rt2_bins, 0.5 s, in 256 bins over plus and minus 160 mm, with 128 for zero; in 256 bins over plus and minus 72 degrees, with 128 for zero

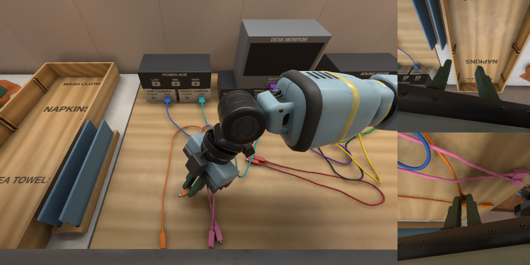R 344 19 42, -27 42 -87, -83 -55 0, 11. L 461 389 235, 26 -7 -96, 26 97 0, 45. Base. Head 0 53. Camera 210 0 432, 60 0 -80, 0 -100 0

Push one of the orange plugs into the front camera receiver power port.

0 155 133 174 128 128 94 255 128 128 128 128 128 128 150 128 128 128 128 128
